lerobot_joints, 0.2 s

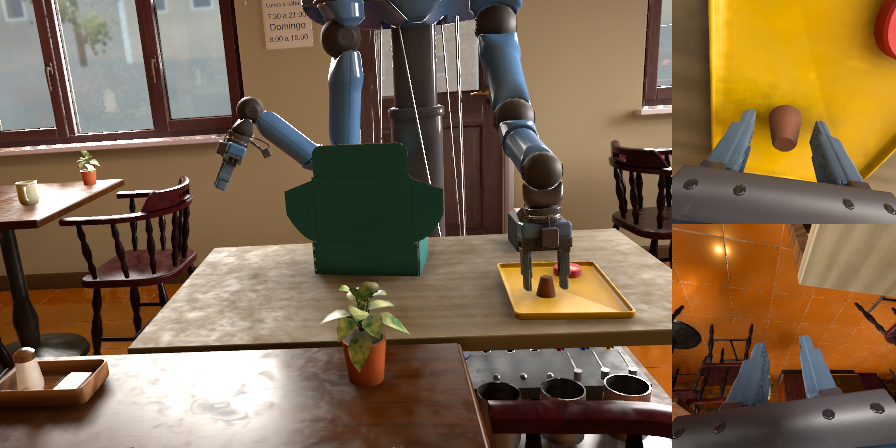R joints 70 -3 135 0 -104 -1, 208 -576 172, 16 -44 -88, 94 34 0, 34. L joints -2 46 38 -1 -74 3, 714 193 29, 17 0 -99, -1 100 0, 60. Torso joints 643. Base. Camera 1871 -120 484, -96 -8 -26, -6 100 -7
{"right_j1.pos": 70.5, "right_j2.pos": -3.2, "right_j3.pos": 135.4, "right_j4.pos": 0.1, "right_j5.pos": -104.0, "right_j6.pos": -0.6, "right_grip.pos": 36, "left_j1.pos": -2.2, "left_j2.pos": 45.5, "left_j3.pos": 38.4, "left_j4.pos": -0.6, "left_j5.pos": -74.2, "left_j6.pos": 2.7, "left_grip.pos": 63, "t1.pos": 643.1, "forward.pos": 0.0, "left.pos": 0.0, "turn_left.pos": 0.0}

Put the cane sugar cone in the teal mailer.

{"right_j1.pos": 70.5, "right_j2.pos": -3.2, "right_j3.pos": 135.4, "right_j4.pos": 0.1, "right_j5.pos": -104.0, "right_j6.pos": -0.6, "right_grip.pos": 36, "left_j1.pos": -2.2, "left_j2.pos": 45.5, "left_j3.pos": 38.5, "left_j4.pos": -0.6, "left_j5.pos": -74.2, "left_j6.pos": 2.7, "left_grip.pos": 60, "t1.pos": 643.1, "forward.pos": 0.0, "left.pos": 0.1, "turn_left.pos": 0.0}
